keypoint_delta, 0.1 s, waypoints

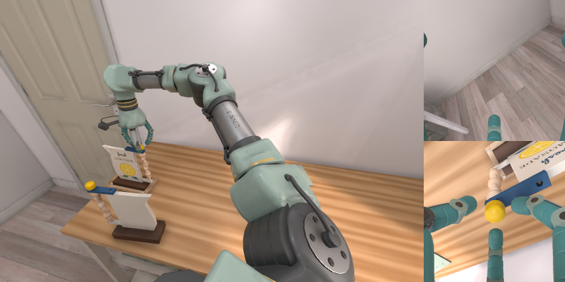R -274 349 510, 1 100 1, -27 0 96, 42, tips 0 -30 147, 25 15 146, -23 15 146. L -566 138 -295, -83 25 50, 51 -4 86, 142, tips 0 82 147, 71 -41 147, -71 -41 147. Base. Head -56 33. Camera 1371, 0 54 84, 100 0 0

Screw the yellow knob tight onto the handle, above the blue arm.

R517444482501499495498499504t500500500i502500500m497500500 L500500500499501499499500499 B500501500 E501500
